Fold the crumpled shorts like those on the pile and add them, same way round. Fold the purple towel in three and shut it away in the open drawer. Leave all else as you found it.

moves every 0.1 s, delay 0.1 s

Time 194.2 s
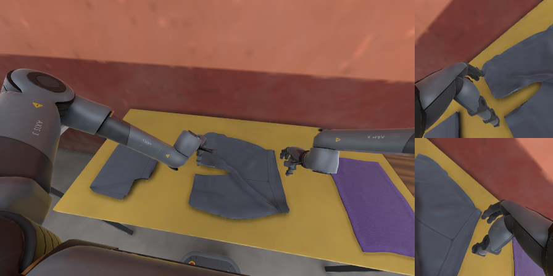C549 R585650339500600500516500599066t516505624i527588625m506588624r484588621e614535267 L491649356500600500483500401096t517513622i529394624m506393625r482393621e415547315 E509549

R500518499e500518500 L500518500e500518500
R500517499e500517499 L500517500e500517500
R500519500e500520500 L500520500e500520500
R499519500e500520500 L500519500e499519500
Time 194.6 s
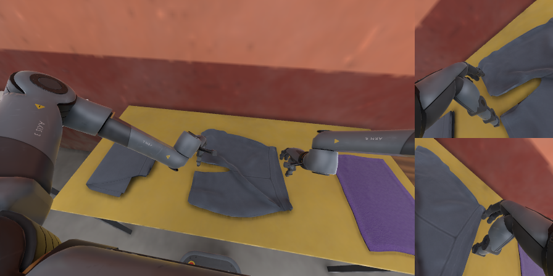C549 R585650339500600501516499599066t516505624i527588625m506588624r484588621e614535267 L491650356500600500483500401096t517513622i529394624m506393625r482393621e416547315 E509549

R499519500e500519500 L500519500e499519500
R500518500e500519500 L500518500e499518500
R500519500e500519500 L499519499e500519500
R500518500e500519500 L500518500e500518500
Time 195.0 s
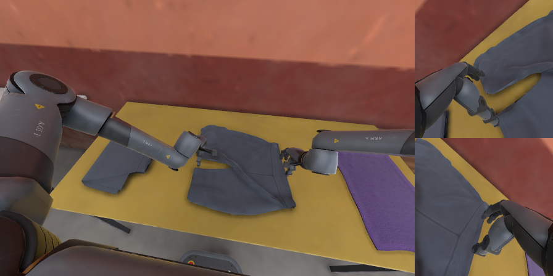C549 R585650339500600500516500599066t516505624i527588625m506588624r484588621e614535267 L491650356500600500483500401096t517513622i529394624m506393625r482393621e416548315 E509549

R500519500e500519500 L500518500e500518500
R500517500e500517499 L500517500e499517500
R500512499e500514497 L500513500e498514499
R500505500 Le498508499
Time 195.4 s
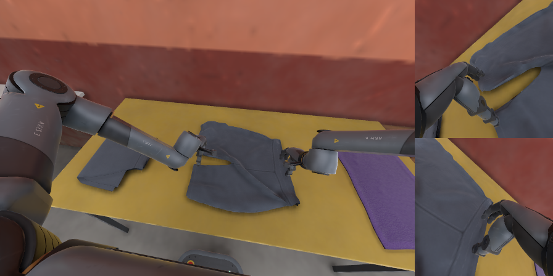C549 R585650339500600500516500599066t516505624i527588625m506588624r484588621e614535267 L491650356500600500483500401096t517513622i529394624m506393625r482393621e416547315 E509549

hold
L500499499
R500501499
hold
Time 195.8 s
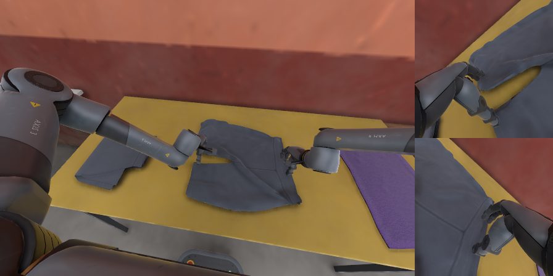C549 R585648339500600501516499599066t516505624i527588625m506588624r484588621e614534267 L491648357500600500483500401096t517513622i529394624m506393625r482393621e415546315 E509549

hold
R500502500 L500503500
R500505500 L501505500
R499508500 L501508500
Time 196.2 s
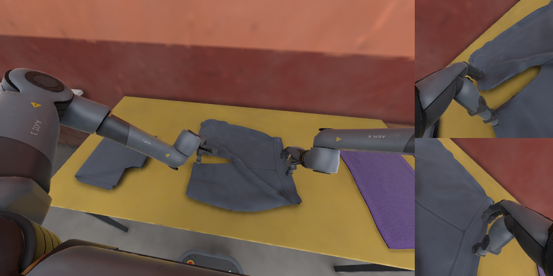C549 R585649339500600500516500599066t516505624i527588625m506588624r484588621e614534267 L491648356500600500483500401096t517513622i529394624m506393625r482393621e415547315 E509549

R499509500 L502510501
R500510500 L502510501499500500500
R500509501 L502510500
R500508500 L501509500
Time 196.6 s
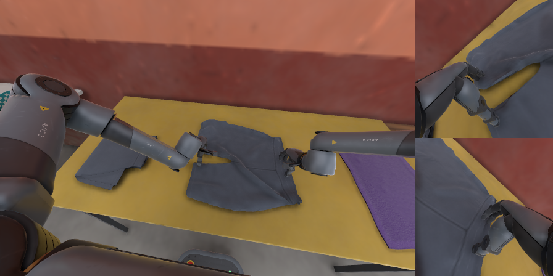C549 R585653339500600500516500599066t516505624i527588625m506588624r484588621e614536268 L492652357500600500483500401096t517513622i529394624m506393625r482393621e417549315 E509549

R500507500 L501507500
R500504500 L501504500
hold
R500500500
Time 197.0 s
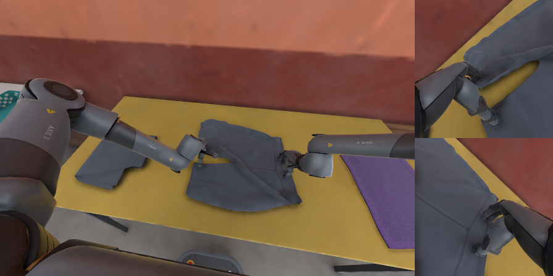C549 R585655339500600500516500599066t516505624i527588625m506588624r484588621e614539269 L492655357500600499483499401096t517513622i529394624m506393625r482393621e418552316 E509549

L500500500
R500500500499500500500
hold
hold
L499501501
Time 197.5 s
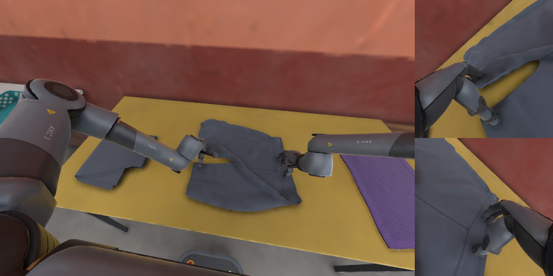C549 R585655339500600500516500599066t516505624i527588625m506588624r484588621e614538270 L492655357500600499483499401096t517513622i529394624m506393625r482393621e418552316 E509549

hold
L500500500
hold
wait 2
R500502500 L500502500
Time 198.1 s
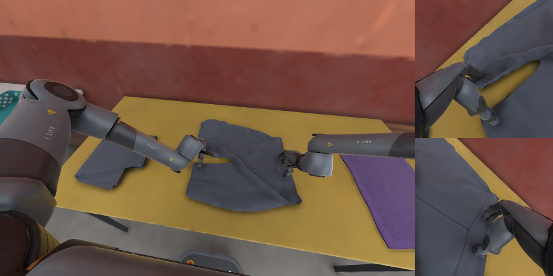C549 R585656339500600500516500599066t516505624i527588625m506588624r484588621e614538270 L492656357500600499483499401096t517513622i529394624m506393625r482393621e418552316 E509549

R500504500 L500504500
R499505500 L500505500e504502502
R499505500 L500505500
R500505500t501500500 L500504500
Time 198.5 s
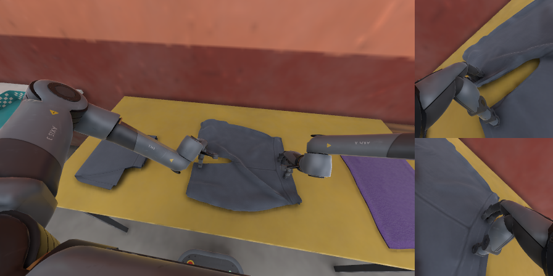C549 R585657340500600500516500599066t516505624i527588625m506588624r484588621e614539270 L493657357500600500483500401096t517513622i529394624m506393625r482393621e418553316 E509549

R500500500m500501501 L500499500
Lm500501500
L500500501
hold
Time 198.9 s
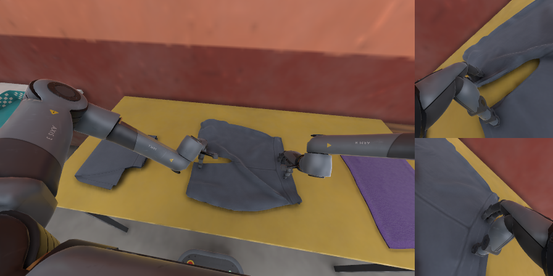C549 R585657340500600500516500599066t517505624i527588625m506588625r484588621e614539270 L493657357500600500483500401096t517513622i529394623m506393625r482393621e418552316 E509549

Rt500501500
Rm500501500
hold
R500502499 L500502500
L500503500
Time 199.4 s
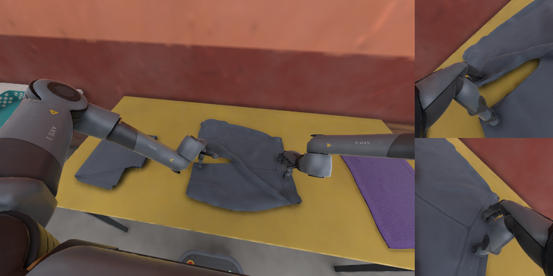C549 R585657340500600500516500599066t517505624i527588625m506588625r484588621e614539270 L492657357500600499483499401096t517513622i529394623m506393624r482393621e418552316 E509549

R500502500m500501500 L500504500m500501500
R500503500
hold
R500503500 Lm500501501
Ri500500501m500501501 L500503500
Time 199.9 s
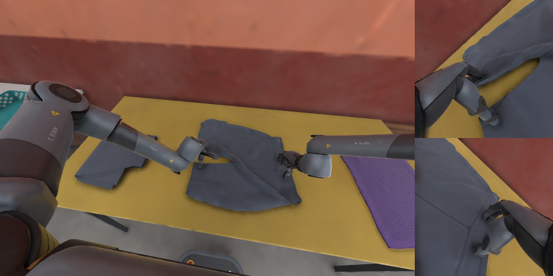C549 R585657340500600500516500599066t517505624i527588625m506589624r484588621e614540270 L493657357500600500483500401096t517513622i529394623m506392624r482393621e418553316 E509549

Rt500501500i500499500m500500501r500497500 L500504500t500498501i500502501m500505501r500503500
Rt500507500i500495500m500498500r501494500
R500504500t501514500i499492500m500496500 Lt501500500i500501500m500504501r500501500
Rt501519499i499489500m500494500 Lt500491503i500506502m500505501r500504500
Ri499490500m500494500r500497500 Lt500480504i499512503m500509501r501507500
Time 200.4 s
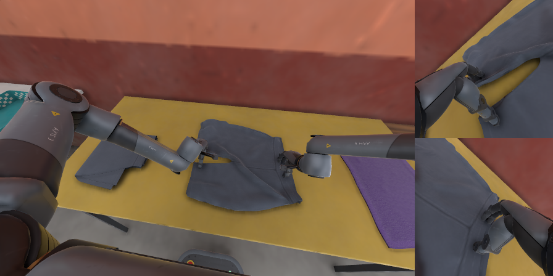C549 R585657340500600500517500599056t517513624i527584625m506586624r484583621e614540270 L493657358500600501483501401096t517512622i529396624m506394624r482396621e419554316 E509549

Rt501509499m500494500r501494500 Lt500476504i499514503m500511501
Ri500494499m500495499r501494500 Lt500475503i499514503m500511501
R501503500t500497500i500498499m500498500r500498500 Lt501477501i499513502m500509501r500502500
Rt500491501i500503500m500502500r500504500 L499505500i499511500m500506500r500503500
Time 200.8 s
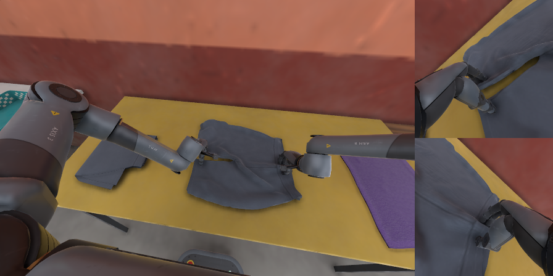C549 R585657340500600500516500599038t517523623i526577624m506579624r485577621e614540271 L493657358500600500483500401066t516488627i528408627m506404625r483403621e418553317 E509549

Rt499488501i501506501m500504501r499506500 L499505500t501492499i500507499r500503500
R500503500t499489501i501506501m500504501 L499504500t500500499i500502499r500503500
Rt500491500i500505500m500503501 Lt500506498i500499499r500504500
Rt500493500 L499504500t500511499i500497499m500499500
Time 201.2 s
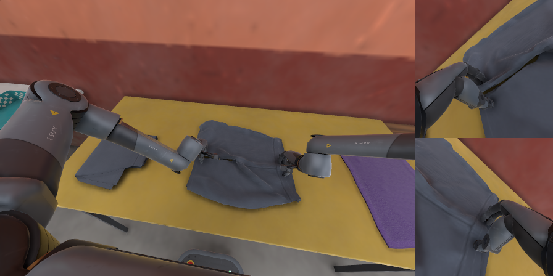C549 R585657340500600500516500599052t516512624i527581625m506582624r484582621e614540271 L493657357500600500483500401052t517479626i527414627m506409625r483406621e418553316 E509549

Ri500503500m500502500 Lt500512499r500504500
Rt500501500i500501500m500501500r500497500 Lt500509499r500503500
Rt501510500i500496500m500498500r501494500 Lt500508499i500497499m500499500r500501500
Rt501519498i499491499m500495499 Lt500509499i501495499m500498500r500496500
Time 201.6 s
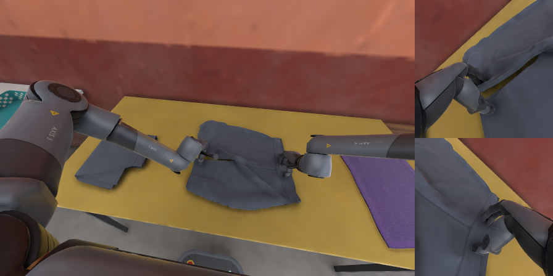C549 R585657340500600500516500599057t517509624i527583625m506583624r484581621e614540270 L493657357500600500483500401065t517491625i527412626m506408624r484411621e418553316 E509549

Rt502527496i499486499m500493499 Lt500510499i501494499m500497500r499494500
Rt501521496i499488498m500493499r500497500 Lt500508499i501495500
Rt500509498i499492499m500494500r501494500 Lt500506499i500496500m500497501
Rt500499501i500496500 L500504500t500501500i500499500m500500501r500503500
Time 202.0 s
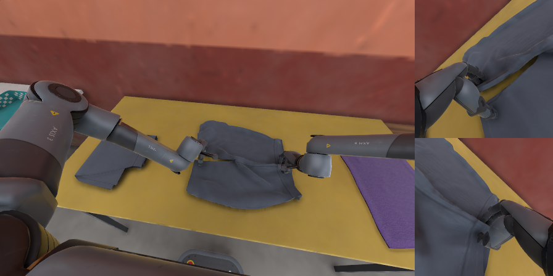C549 R585657340500600500516500599022t518534620i526571623m506575623r485576621e614540270 L493657357500600500483500401079t517501624i528405625m506406624r483405621e418553316 E509549

Rt500492502i500501501m500500501r500499500 Lt500492501i500505500m500503500r501507500
Rt499486503i501506501m500505501r500505500 L499503500t500481501i499511501m500506500
Rt499483502i501509501m500506501r499507500 Lt501473500i499515501m500509500
Rt499485501i501509501m500506501 L500504500t501480499i499512500m500508500r500503500
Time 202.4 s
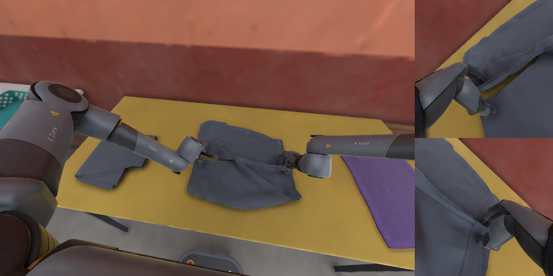C549 R585657340500600500516500599032t517525623i526572624m506575624r485575621e614540270 L492657357500600500483500401064t517491625i527411625m506409624r484411621e418553316 E509549

Rt500488501i501507501m500505501 L500504500t501491498m500507500r501506500
Rt500492500i501506500r500501500 Lt500497498i499510498m500510500r501511500
Rt500495500 Lt499501499i499508499m500509500r501513500
Rt500501500i500501500m500501500r500498500 Lt499502500m500506500r501509500
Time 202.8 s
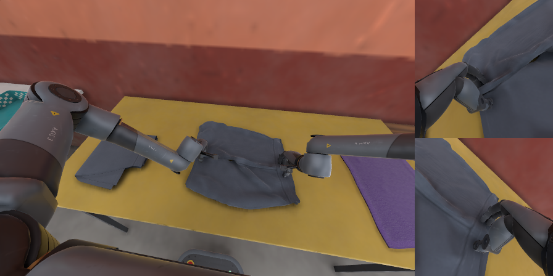C549 R585657340500600500516500599051t517512623i527580625m506580624r485579621e614540270 L493657357500600500483500401039t518477623i526422624m506420624r484420621e418553316 E509549

Rt500510500i500495500m500498500r500495500 Lt499507501i500498501m500498501r500499500
Rt501521497i499489499m500495499 Lt500514501i501491501m500490501r499489500
Rt502529494i499484498m500492499 Lt500517500i501487500m500487500r499487500
Ri499486498m500492499r500497500 Li501488500m500488501r499489500
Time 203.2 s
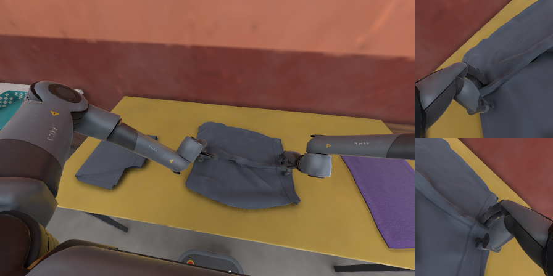C549 R585657340500600500516500599034t517524622i526574624m506576624r485574621e614540271 L493657357500600500483500401051t517487624i527419625m506419624r484418621e418553316 E509549

Rt501508499i499493499r500495500 Lt500507500i501491499m500491500
R500503500t500497502m500497500r501493500 Li501494499m500493500
R500504500500500500500t499493503i500500501m500498501r501493500
Rt499493502i500501501m500499501 Lm500496501
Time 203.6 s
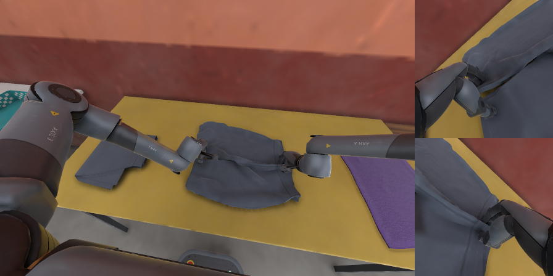C549 R585657340500600500517500599014t518537620i525565623m506569623r486568621e614540270 L493657357500600500483500401071t517496624i528408624m506409624r484410621e418553316 E509549

Rt499494502r500496500 Li500499500
Rr500498500 Lt500497500i500505501m500503501r500503500
Rt500494502i500504501m500502501r500503500 Lt500492500i499507501r500505500
Rt500489501i501508501m500505501r499509500 Lt501481499i499513500m500506500
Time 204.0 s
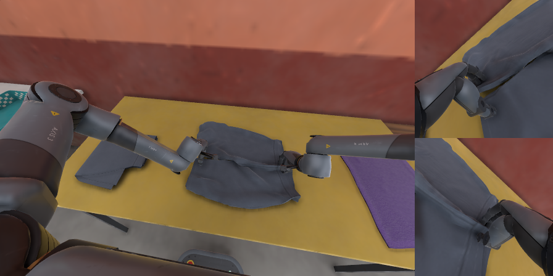C549 R585657340500600501517499599018t517532622i525565624m506568624r486564621e614540271 L493657357500600500483500401069t517495624i528410625m506409624r484412621e418553316 E509549

Rt500487501i501510501m500507501r499510500 Lt502471496i499518499m500510499r500504500
R501504499t500487501i501509501m500507501r499508500 Li499516499m500511500r500505500
R501504499t500490501i501508501 Lt500489498i499511499m500510500r501510500
Rt500492501m500504501 L500504500t499500500i499507499m500508500r501512500
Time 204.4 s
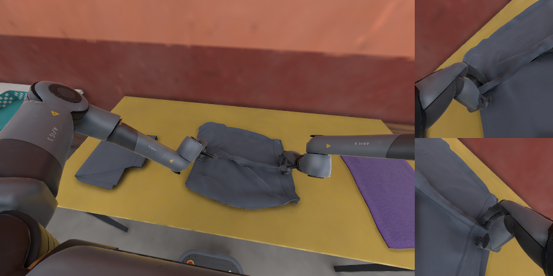C549 R585657340500600501517499599037t517520623i526573624m506574624r485575621e614540270 L493657357500600500483500401028t519467621i526426624m506420623r484418621e418553316 E509549

Ri500505500 Lt499505502i500504500m500506501r501511500
R501504499t500501500i500501500m500501500r500497500 Lt499505502i500501501
Rt500509499i500496499m500498499r501494500 Lt499509502i500496501m500499501r500498500
Rt501516498i499491499m500496499 Lt499515502i501490501m500493501r499490500
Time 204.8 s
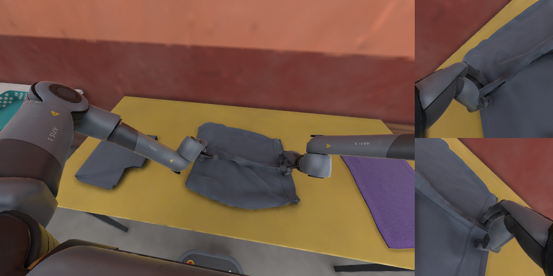C549 R585657340500600500517500599042t517517624i526576625m506576624r485574621e614540270 L493657358500600500483500401027t517472622i526430624m506426624r485430621e418554316 E509549

R501503500t502523495i499487498m500493499 Lt500517501i501487501m500491501r499487500
Lt500515500i501487500m500491500
R500503501t500508498m500496500r500497500 Lt500511500i501489500m500492501
R500503500t499498501i500499500r500496500 L499504501t500507500i501492500m500493501r500498500
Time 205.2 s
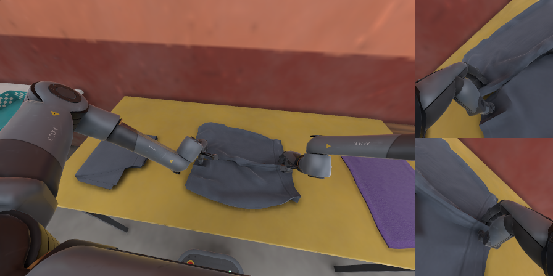C549 R585657340500600500517500599012t518539619i525565623m506569623r485570621e614540270 L493657357500600500483500401055t517489624i527418625m506418624r484417621e418553316 E509549

Rt499494503i500501501r500495500 L499503500t500505500
R500504499t499493503m500500501 Lt500502499
Rt500494502i500502501r500497500 Lt500498500i500501500m500499501r500502500
Rm500499501 Lt501487500i499507500m500504500r500504500
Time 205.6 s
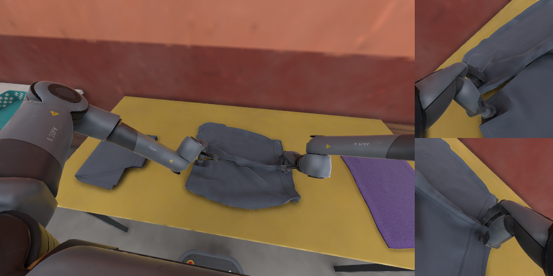C549 R585657340500600501516499599015t517534622i525565623m506568624r486564621e614540270 L493657357500600500483500401064t517494623i527413625m506415624r484416621e418553316 E509549

R501504500t500496501r500498500 Lt501477498i499512499m500507499
Rt500496501r500499500 L500504501t502471496i499517499m500510499r500504500
Rt499494501i500503501m500501500r500502500 Lt501477495i499515498m500511499r501506500
Rt499491501i500505501m500504500r499507500 Lt500491498i499510499m500509500r501509500
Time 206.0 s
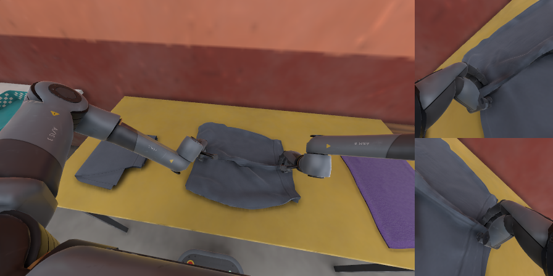C549 R585657340500600501517499599017t517532622i525565624m506567624r486563621e614540270 L493657357500600500483500401028t518469621i526427624m506423623r485421621e418553316 E509549

Rt499490501i501506501m500505501r499509500 Lt500501501m500507501r501511500
R500503499t500491501i501506501 Lt499506503i500501501r501509499
Rt500492501i501506501m500503501 L500504500t499506502r501506499
R501504499t500494501 Lt499505502m500502501r500504500
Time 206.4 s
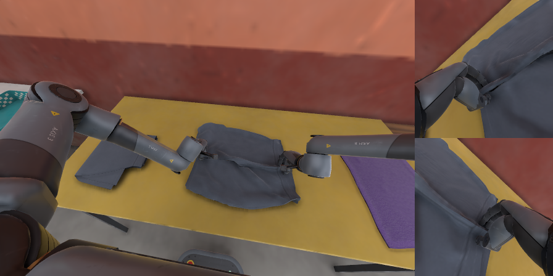C549 R585657340500600500517500599030t517524623i526569624m506571624r485571621e614540270 L493657358500600500483500401019t518468622i525433624m506431624r486433621e418553316 E509549

Rt500495501i500504501 Lm500502501r500504500
Rt500501500i500501500m500501500r500497500 Lt500503500r500502500
R501504500t501507499i500497499m500498500r501494500 Lt500505500i500496500m500498500r500496500
Rt501513497i499493498m500497499 L500504499t500511501i501492501m500492501r499490500
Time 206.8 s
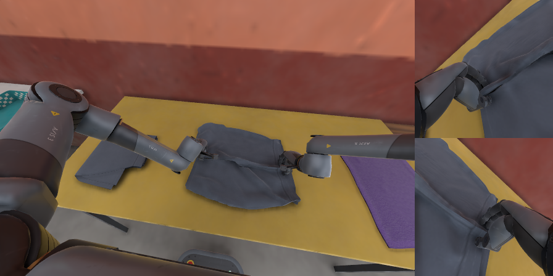C549 R585657340500600500517500599033t517522624i526571625m506572624r485570621e614540270 L493657358500600500483500401022t517471623i525433624m506433624r486437621e418554316 E509549

Rt502518496i499490498m500495499 Lt500512501i501490501m500490501r499490500
R500503500t501513497i499493499 Lt500511501i501490501m500490501r499490500
Rt500506499r500498500 Lt500509500i501491500m500491500
R500503500t500498501i500499500r500497500 Lm500492501
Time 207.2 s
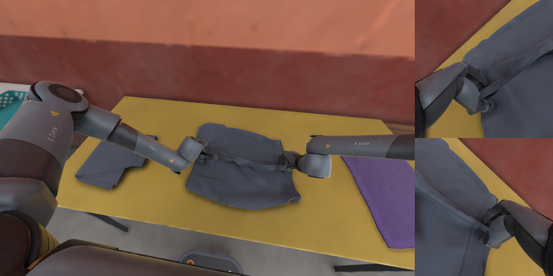C549 R585657340500600500517500599011t518538620i525563623m506567623r486566621e614540270 L493657357500600500483500401042t517483624i526424625m506425624r485424621e418553316 E509549

Rt499495502i500501501m500500501r500497500 L499503501t500504500i501495500m500494501
R501504500t499494502
Rt499495502i500502501r500498500 Lt499500500i500497501m500496501
Rm500500501 Lt500493499i500502500m500500501r500504500
R501504499t500496501r500498500 L500504501t501486499i499507500m500503500
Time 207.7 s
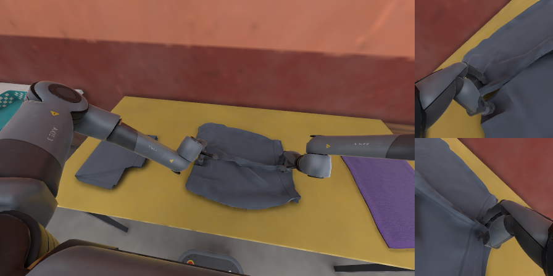C549 R585657340500600501517499599014t517534622i525563623m506566624r486562621e614540271 L493657357500600500483500401052t517488624i527419625m506420624r485422621e418553316 E509549

Lt501481498i499511499m500505500r500503500
Lt501484498i499510499m500505500r500502500
Rt500497501 Lt500491498i499507499m500505500r500504500
Rt500496501i500503501r500502500 Lt500498500m500505500r501506500
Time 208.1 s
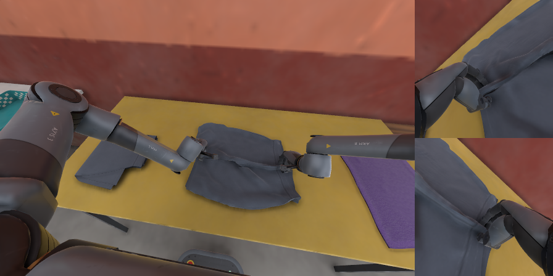C549 R585657340500600501516499599015t517532622i525563624m506566624r486561621e614540270 L493657358500600500483500401027t517470622i526428624m506424624r485426621e418554316 E509549

R501504499t500494501i500504501m500502500r499506500 Lt500503501i500502500
Rt500494501i500504501r499507500 Lt500504502i500500501r500504500
Rt500494501i500504501m500502501 Lt500504501r500503500
Rt500494501i500504501m500502501 Lm500501501
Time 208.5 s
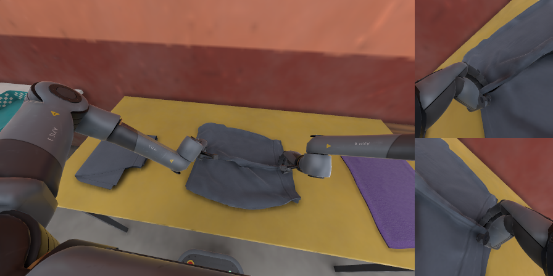C549 R585657340500600501516500599019t517530623i525565624m506567624r486566621e614540270 L493657358500600500483500401024t518470622i526431624m506429624r486432621e418554316 E509549

R500503500t500497501i500502501m500500501r500499500
Lt499503500i500499500r500499500
R501504500t500503500i500499500m500499500r501494500 Lt499506501i500498500m500499500r500495500
Rt500508498i500496499m500498499 Lt499506501i500497500r499494500
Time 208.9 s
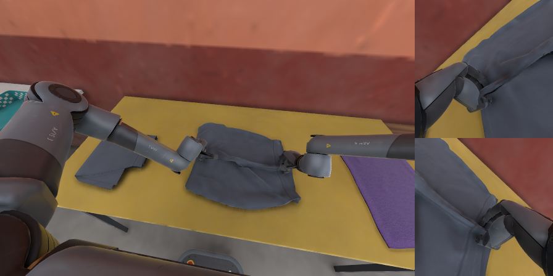C549 R585657340500600500517500599023t517527624i525566625m506567625r486566621e614540270 L493657358500600500483500401027t517473623i526431624m506429624r486433621e418553316 E509549

Rt500507498i500497499r500495500 Lt500505501i500497501
Rt500503500m500499500 Lt500504500i500497501m500499501
Rt500503500i500498500m500499500 Lt500499500i500500501m500502501r500502500
R500503499t501509498i500495499m500498500 Lt500494499i500501500m500500501r500505500
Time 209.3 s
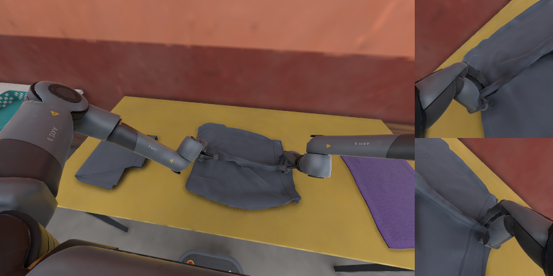C549 R585657340500600500517500599015t517533622i525563624m506565624r486561621e614540270 L493657357500600500483500401033t517478623i526430625m506428624r485428621e418553316 E509549

Rt501512496i499493498m500496499r500499500 Lt501487498i500504499m500502500
Rt501508498i500495499r500498500 Lt502483496i499507498m500503499r500504500
R501503500t501505499i500496499m500497500 Lt502482495i499510498m500505499
R501504499 Lt502481493i499512497m500506498r500502500
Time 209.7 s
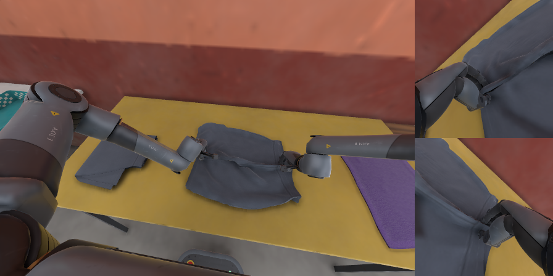C549 R585657340500600500516500599005t517539621i525560623m506562623r486559621e614540270 L493657357500600500483500401015t518464621i525435623m506431623r486433621e418553316 E509549

R501504499t501509497i499493498m500497499r500499500 Lt501484494i499511497m500507499r500502500
Rt501512496i499491498m500496499r500498500 Lt501486495i499510497m500507499r500503500
Rt501511496 Lt501489496r500503500
Rt501510497i499492498 L500504500t501490496r500504500
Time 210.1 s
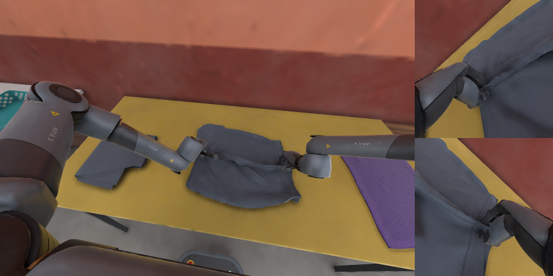C549 R585657340500600501516499599003t517540621i525559624m506561623r486558621e614540270 L493657357500600500483500401002t518455619i525439623m506436623r486436621e418554316 E509549

R501504499t502515494i499490496m500495498r500498500 Lt501487494i499512496m500506498
Lr500503500
Rt503519492i499487495m500493498 Lt502486494i499513496m500506499
Rt503521491i499485495 Lt502485494
Rt503521490 Lt502485493i499514495m500506498r500501500
